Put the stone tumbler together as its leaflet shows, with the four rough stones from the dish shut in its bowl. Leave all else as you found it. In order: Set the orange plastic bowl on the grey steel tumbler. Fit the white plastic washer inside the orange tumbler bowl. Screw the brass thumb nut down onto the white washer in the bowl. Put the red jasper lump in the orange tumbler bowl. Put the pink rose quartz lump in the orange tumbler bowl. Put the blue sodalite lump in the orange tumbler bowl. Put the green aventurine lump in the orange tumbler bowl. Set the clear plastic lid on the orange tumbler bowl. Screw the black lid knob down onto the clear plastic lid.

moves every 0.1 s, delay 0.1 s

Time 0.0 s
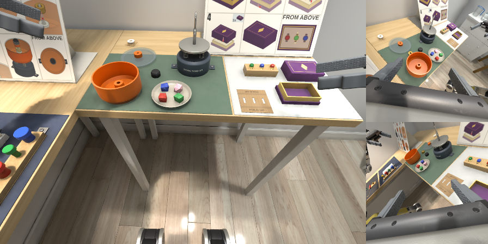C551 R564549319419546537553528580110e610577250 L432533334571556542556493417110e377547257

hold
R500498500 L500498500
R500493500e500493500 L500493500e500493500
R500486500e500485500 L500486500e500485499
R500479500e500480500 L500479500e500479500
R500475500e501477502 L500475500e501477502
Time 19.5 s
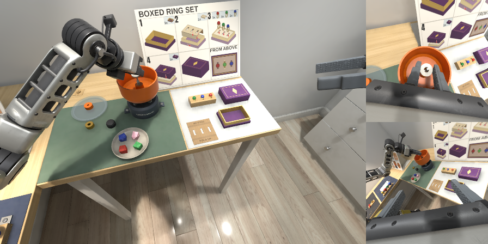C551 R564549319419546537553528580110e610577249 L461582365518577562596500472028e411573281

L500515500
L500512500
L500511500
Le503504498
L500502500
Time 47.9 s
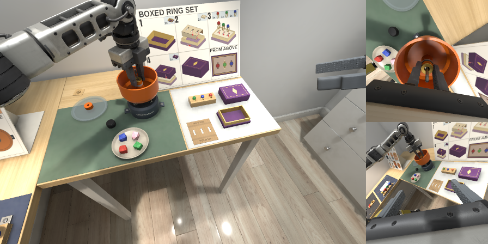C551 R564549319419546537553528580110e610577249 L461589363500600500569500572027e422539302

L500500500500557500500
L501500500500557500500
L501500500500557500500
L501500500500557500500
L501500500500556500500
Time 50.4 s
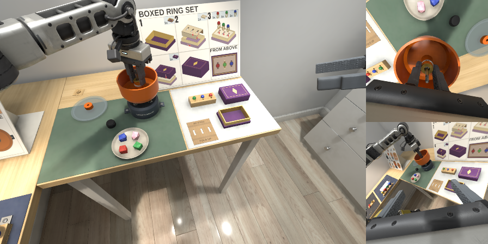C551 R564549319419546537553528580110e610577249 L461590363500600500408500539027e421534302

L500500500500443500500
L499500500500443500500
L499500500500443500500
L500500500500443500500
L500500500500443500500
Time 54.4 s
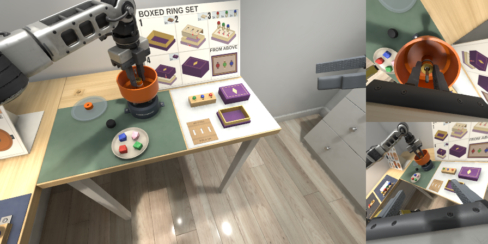C551 R564549319419546537553528580110e610577250 L461589363500600500565500576027e422539302

L500500500500554500500
L501500500501555500500
L501500500501555500500
L501500500500554500500
L501500500500554500500
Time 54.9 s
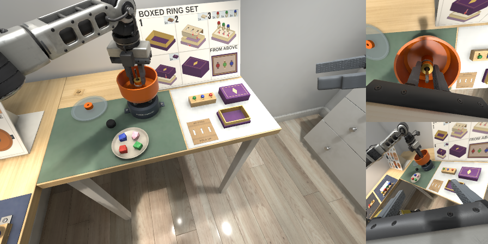C551 R564549319419546537553528580110e610577250 L461590363500600500599500487027e421538302

L501500500500555500500
L501500500500555500500
L501500500500554500500
L501500500500554500500
L501500500500555500500
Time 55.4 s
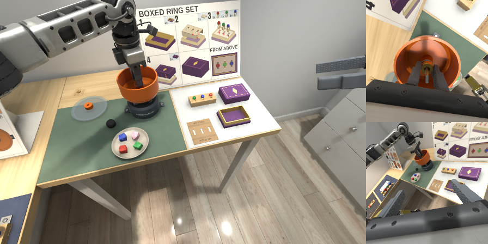C551 R564549319419546537553528580110e610577250 L460590363500600500534500406027e421536302

L501500500500555500500
L501500500500555500500
L500500500500555500500
L499500500500555500500
L500500500500552500500
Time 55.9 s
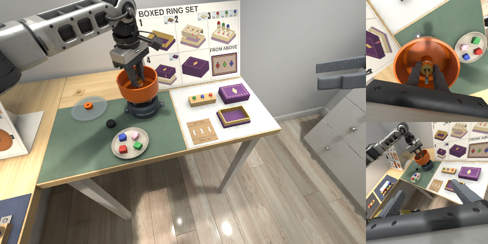C551 R564549319419546537553528580110e610577250 L461590363500600500448500414028e421535303

L500500500500533500500
L500500500500513500500
hold
hold
L500500501500501500510
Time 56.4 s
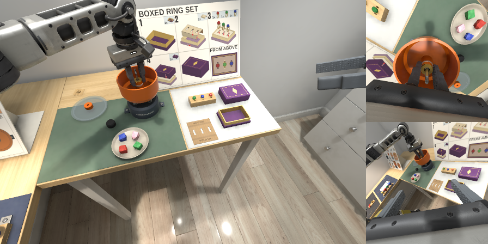C551 R564549319419546537553528580110e610577250 L461590363500600500420500440026e421535302

hold
hold
hold
L500500499500497500500
L500500499500481500500
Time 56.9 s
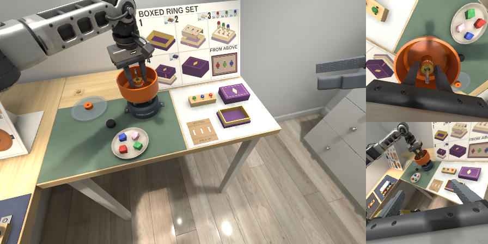C551 R564549319419546537553528580110e610577250 L461590363500600500420500439036e421535303

L500500500500464500500
L500500500500456500500
L500500500500455500500
L500501500500454500500
L500501500500454500500
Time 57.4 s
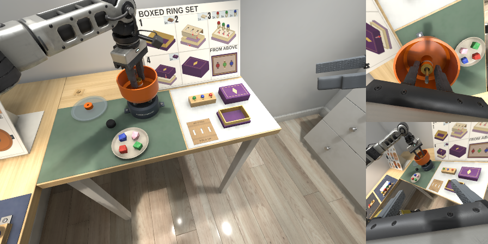C551 R564549319419546537553528580110e610577250 L461590363500600500483500401036e421535302

L500500500500454500500
L500497500500457500500
L500485500500472500500
L500470499e499491500
L500460497501498498500
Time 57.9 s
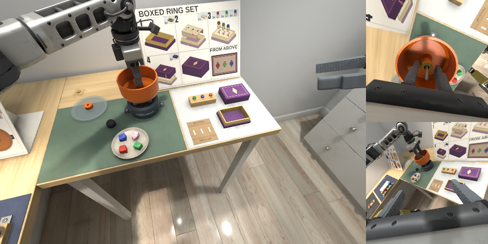C551 R564549319419546537553528580110e610577249 L461586363500600500541500409036e421535302

L499460491502498495500
L496473478504495491500
L493488464506493488500
L491503455507492485500
L491511453508492484500
